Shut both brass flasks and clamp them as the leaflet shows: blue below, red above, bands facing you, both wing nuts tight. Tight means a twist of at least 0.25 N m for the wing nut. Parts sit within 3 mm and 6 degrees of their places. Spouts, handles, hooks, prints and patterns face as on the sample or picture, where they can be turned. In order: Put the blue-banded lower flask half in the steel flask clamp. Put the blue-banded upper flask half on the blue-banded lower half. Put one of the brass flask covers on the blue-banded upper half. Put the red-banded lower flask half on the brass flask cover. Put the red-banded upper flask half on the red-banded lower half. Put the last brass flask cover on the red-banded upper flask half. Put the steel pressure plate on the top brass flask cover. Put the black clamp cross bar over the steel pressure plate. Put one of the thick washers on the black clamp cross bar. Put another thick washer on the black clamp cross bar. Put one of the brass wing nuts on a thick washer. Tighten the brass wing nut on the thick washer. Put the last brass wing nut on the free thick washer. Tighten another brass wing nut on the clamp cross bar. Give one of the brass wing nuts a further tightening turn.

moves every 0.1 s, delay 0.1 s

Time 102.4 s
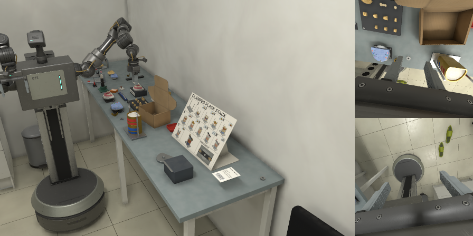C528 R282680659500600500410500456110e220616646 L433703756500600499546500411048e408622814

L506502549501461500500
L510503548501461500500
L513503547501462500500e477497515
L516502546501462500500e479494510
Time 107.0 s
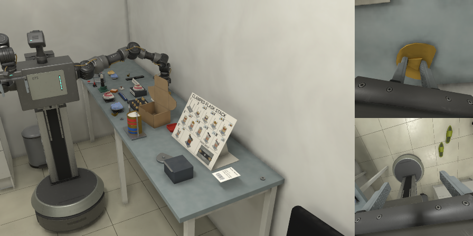C528 R282680659500600500410500456110e220616646 L479761848500600501485499599029e421669830

L500471500
L499454500
L498443500
L499437500
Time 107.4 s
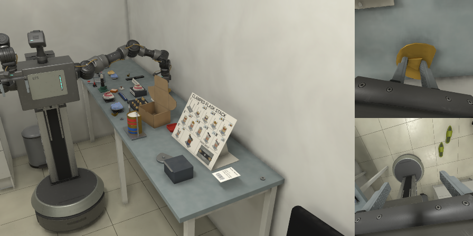C528 R283680659500600500410500456110e221616646 L479752848500600501484499599029e420663830

L499436500e498463485
L499438498e497463483
L497439495500501500500e495461481
L493441488500503500500e489457481
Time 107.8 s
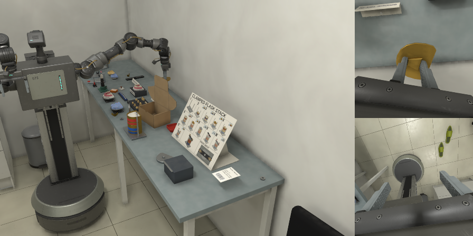C528 R282680659500600500410500456110e220615646 L478727848500600501484499599029e419649825

L487444481500505500500e482457485
L480451471500508500500e473458493
L474460464499510500500e465458497
L470473457499511500500e461463503
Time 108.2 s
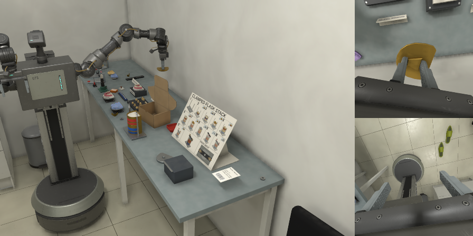C528 R282680659500600500410500456110e220615646 L474705841500600501491499600029e412632819

L467483453499512500500e461473507
L466492450500513500500e465482511
L465498450500513500500
L465501449499513500500
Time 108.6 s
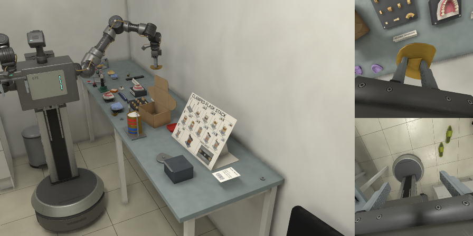C528 R282680659500600500410500456110e220616646 L461698823500600501508499600029e397620822

L466502449499513501500e483500513
L468501449499514501500e490501508
L470502447499514500500e495500503
L472502445499514500500e500498497
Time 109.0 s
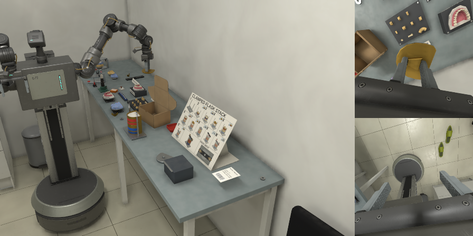C528 R282680659500600500410500456110e220615646 L448698803500600501526499597029e390618826

L475502444499514500500e509499493
L479502442499514500500e521506492
L483502441499514500500e527507487
L488502441499514500500
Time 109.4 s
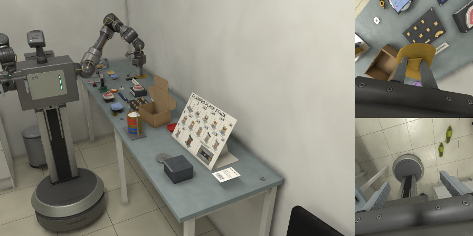C528 R282680659500600500410500456110e220615646 L437699780500600501544499590029e393618824

L491502440499514500500
L494502438499514500500
L496501437499514500500e530496456
L499501437499513500500e529498452
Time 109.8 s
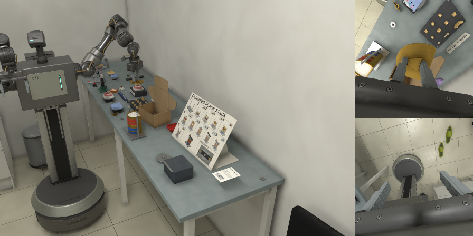C528 R282680659500600500410500456110e221615646 L433700757500600501561499579029e404617811

L502501438499513500500e528502451
L503502438499513500500e524502448
L502501438498513500500e521503447
L502502438498513500500e519505447
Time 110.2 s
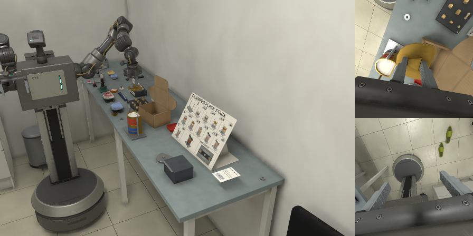C528 R282680659500600500410500456110e220616646 L433702732500600502575499567029e415617790

L502504439498513500500e516507445
L502515443499512500500e515513447
L502526449499511500500e516519451
L502539463499508500500
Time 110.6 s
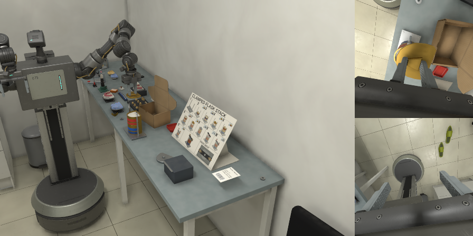C528 R282680659500600500410500456110e220615646 L433705708500600501585500552029e421619768

L502544478498505499500
L502539490
L501526497
L501513500
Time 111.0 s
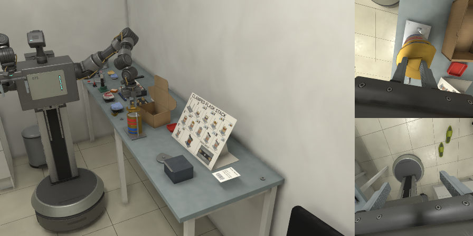C528 R283680658500600500410500456110e220615646 L434722697500600501589500545029e427628755

hold
L500498500500500500500
hold
hold
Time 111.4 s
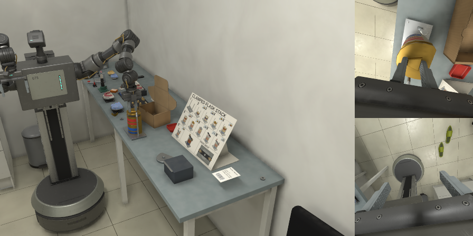C528 R282680659500600500410500456110e220615646 L434726697500600500589500545029e428630755

L500503500
L500508500
L499511501
L500510501
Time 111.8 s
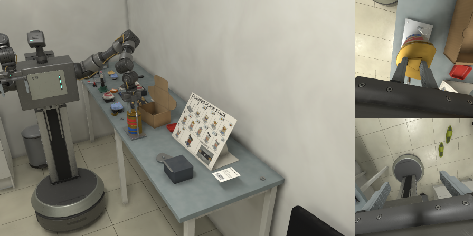C528 R282680659500600500410500456110e220615646 L434727697500600500589500545029e429631754

hold
L499501500
hold
hold
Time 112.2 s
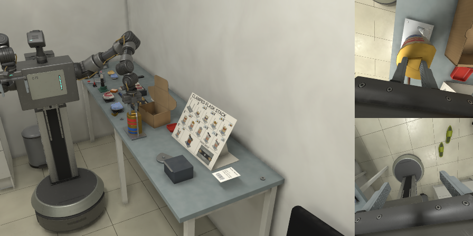C528 R282680659500600500410500456110e220615646 L434730697500600500589500545029e430632754

L500499500
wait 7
L500500500500500500515
hold
hold
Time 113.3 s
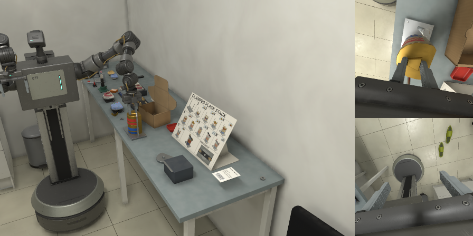C528 R282680659500600500410500456110e220615646 L434730697500600500589500545037e429632754

hold
L500497500
L499488500
L500479501500502500500
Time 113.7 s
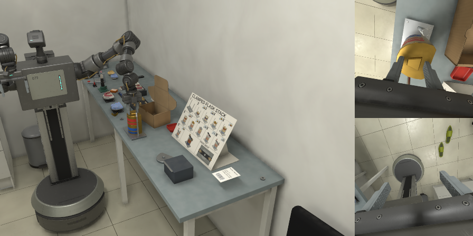C528 R282680659500600500410500456110e220615646 L434729697500600500589500545044e429632754

L503475502500512500500
L506477502500523500540
L508484502500531500540
L509491503500534500540e501500504
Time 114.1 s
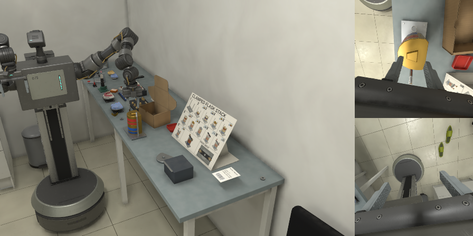C528 R282680659500600500410500456110e220615646 L435720698500600500597500525053e426627756

L510494504500536500535e503503504
L510496504500536500500
L510495504500536499500
L508494504500536499500
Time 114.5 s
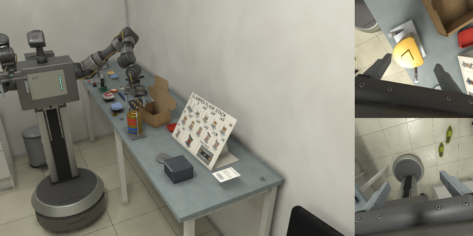C528 R282680659500600500410500456110e220615646 L439717699499600500597500476096e426627758

L508494503500536499500e499499502
L508495503500533500500e502503502
L508496502500527500500e502502501
L506498502500518500500
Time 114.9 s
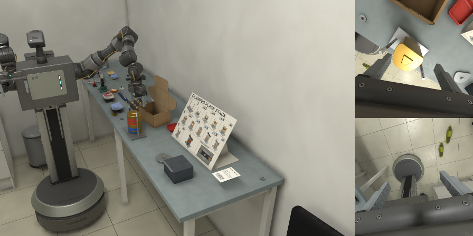C528 R282680659500600500410500456110e220616646 L443715700500600500575500434096e426626759

L503499501500510500500
hold
L499499500
hold
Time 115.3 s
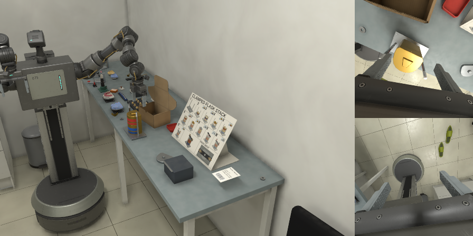C528 R282680659500600500410500456110e220615646 L444715701500600500566500425096e426626759

hold
B503500500
B511500500
B522500500
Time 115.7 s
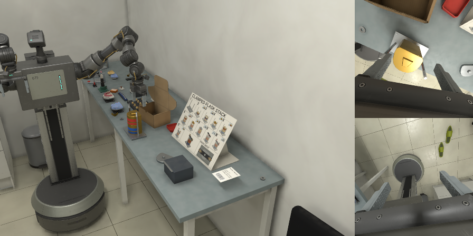C528 R282680658500600500410500456110e221615645 L444714700500600500566500425096e426626759

B533500500
B543500501
B552500501
B559500501
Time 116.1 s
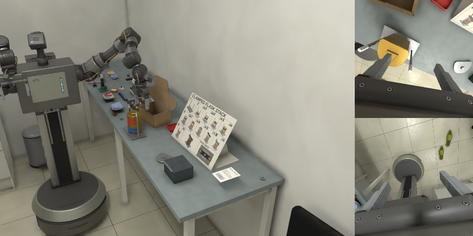C528 R289680645500600500410500456110e226615634 L451714687500600500566500425096e432626747

B563500501
B567500501
B569500501
B569500501
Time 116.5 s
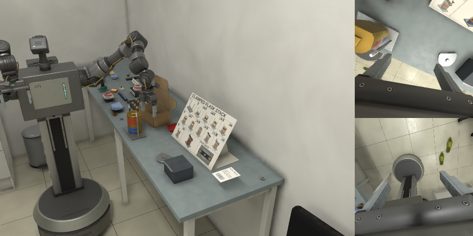C528 R301680620500600500411500455110e238615611 L463714663500600500566500425096e443626724

B566500500
B561500500
B556500500
B549500501
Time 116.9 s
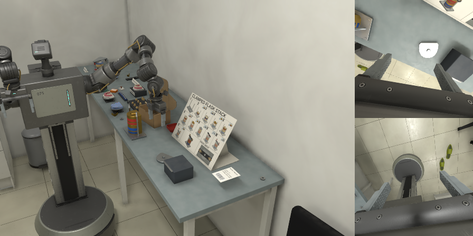C528 R314680595500600500411500455110e251615585 L476715638500600500566500425096e456626699

B540500501
B530500500
B519500500
hold
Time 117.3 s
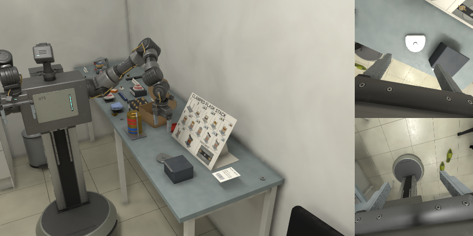C528 R322680581500600500411500455110e259615570 L483715624500600500566500425096e464626684

hold
hold
hold
hold
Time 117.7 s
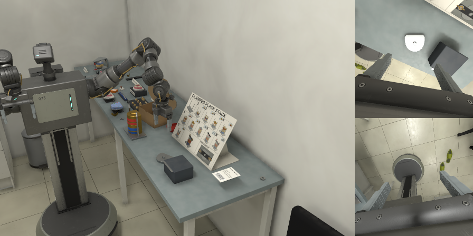C528 R321679582500600500411500455110e260615568 L483714625500600500566500425096e464626682

hold
hold
hold
hold
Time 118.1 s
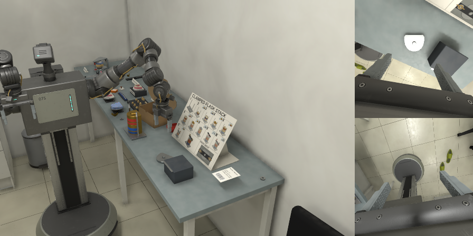C528 R322680581500600500411500455110e260615568 L483715624500600500566500425096e464626682

hold
hold
L500506499500508500500
L500513500500516500500
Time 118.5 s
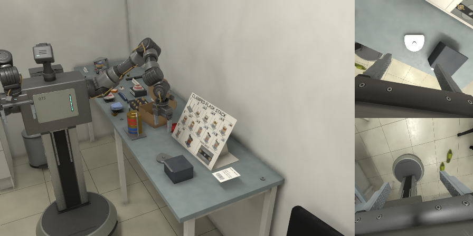C528 R322680581500600500411500455110e260615568 L483715624500600500566500425096e464626682

L500521500500525500500
L500526499500531500500
L500529499500535500500
L500530499500536500500
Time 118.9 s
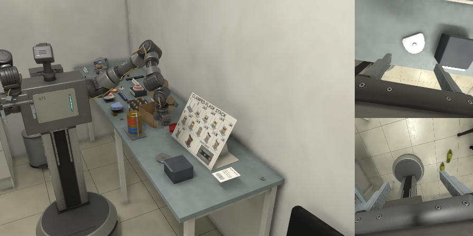C528 R321680581500600500411500455110e260615568 L483724624500600500534500406096e466628680

L499530500500536500500
L499529499499536500500
L500530499499536500500
L500530499500535500500
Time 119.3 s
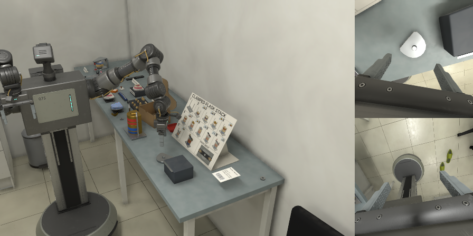C528 R321680581500600500411500455110e260615568 L483736623499600500484500401096e468632676

L500529499500534500500e510519493
L500528499500530500500e511521496
L500526500499519500500
L500521500
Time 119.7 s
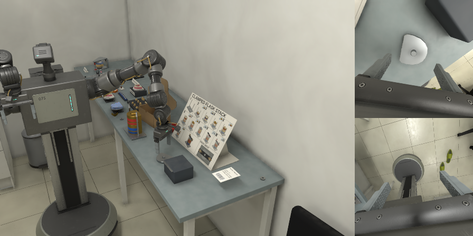C528 R321680581500600500411500455110e260615568 L483748623500600501443500418096e471639672

L500512500
hold
hold
L499500500
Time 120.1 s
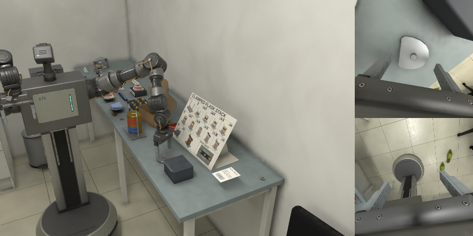C528 R321680581500600500411500455110e260615568 L483752623500600500440500420096e473642671

hold
L500504500
L501512499500498500500
L501518499
L500521500500498500500
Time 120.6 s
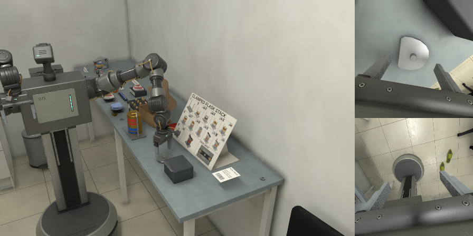C528 R321680581500600500411500455110e260615568 L483754623500600500441500419096e473644670

L500519500
L500517500
L500512500
hold
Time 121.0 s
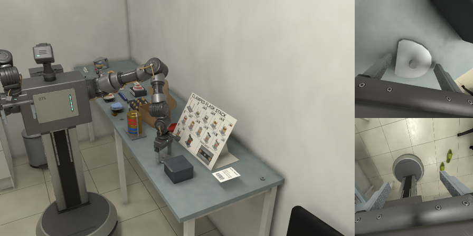C528 R322680581500600500411500455110e260615568 L483762623500600500443500418096e475649667

hold
hold
L500500500500500499466
hold
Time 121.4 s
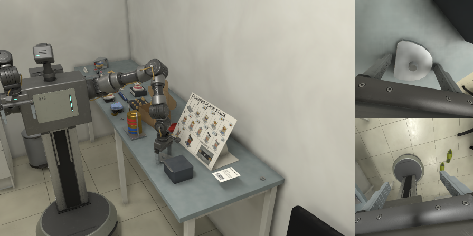C528 R321680581500600500411500455110e260615568 L483764623500600500443500418096e475650667

hold
hold
hold
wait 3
L499486500
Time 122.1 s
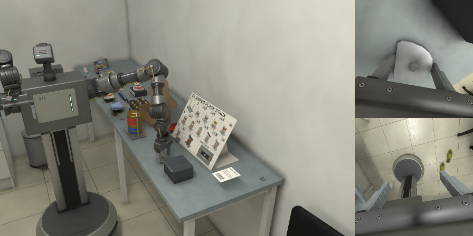C528 R321680581500600500411500455110e260615568 L483764623501600500443500418077e475650667

L500472500
L502455498500503500500
L503444497500506500500
L505438494500509500500
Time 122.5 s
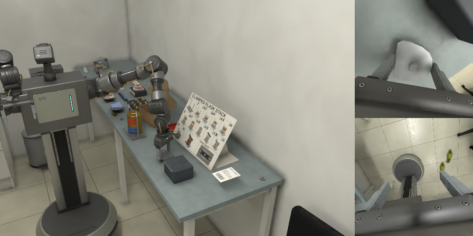C528 R322680581500600500411500455110e260615568 L483755623500600500442500419077e473644670

L508439492500512500500e488474509
L511442489501516500500e491483505
L513445488500519500500e491486500
L513449487500520500500e490487494
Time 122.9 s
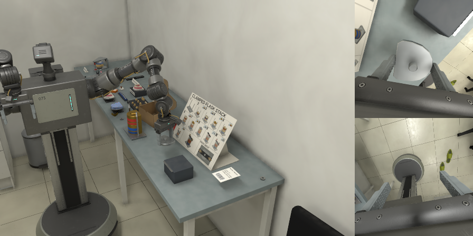C528 R321680581500600500411500455110e260615568 L486731619500600500429500429077e468633674

L512454488500519500500e490489490
L509463490500515500500e492493489
L507473493500511499500
L504485496500506499500
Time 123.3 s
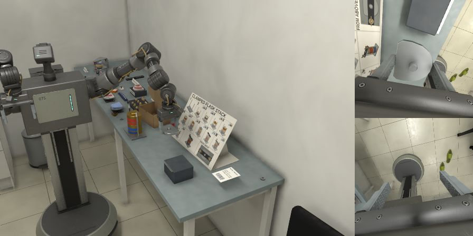C528 R322680581500600500411500455110e260615568 L491713615499600500413500450077e464629671

hold
L500498500
L500498500500500500500
hold
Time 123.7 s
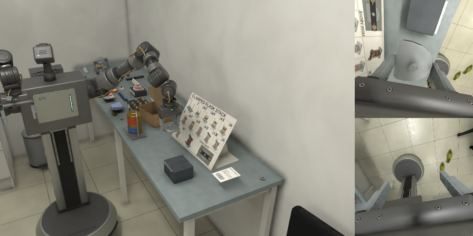C528 R322680581500600500411500455110e260615568 L492710614500600500411500455077e463627669

hold
B498500500
B491500500
B482500500
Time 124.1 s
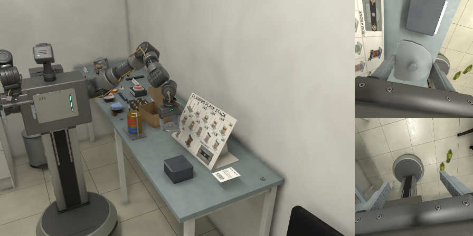C528 R322680581500600500411500455110e260615568 L493710614500600500411500455077e463627669

B472500500
B462500500
B453500500
B447500500
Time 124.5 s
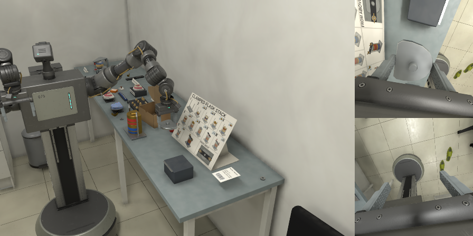C528 R317680590500600500411500455110e255615578 L488710623500600501411500455077e458627679

B441500500
B436500500
B432500500
B430500500
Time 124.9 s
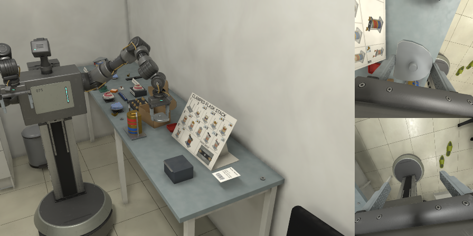C528 R306680613500600500411500455110e244615600 L477710645500600500411500455077e447627701

B428500500
B430500500
B432500500
B437500500
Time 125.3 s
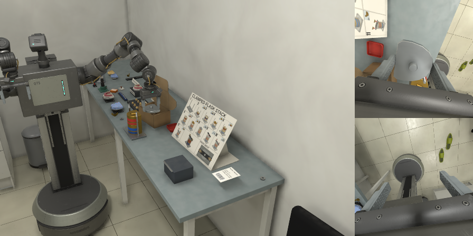C528 R292680640500600500411500455110e230615627 L463710673500600500411500455077e433627728

B441500500
B446500500
B454500500
B463500500
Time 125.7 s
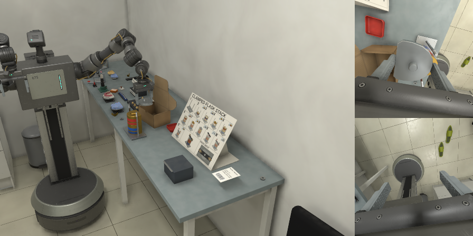C528 R281680663500600500411500455110e219615649 L452710695500600500411500455077e422627751

B471500500
B482500500
B492500500
hold
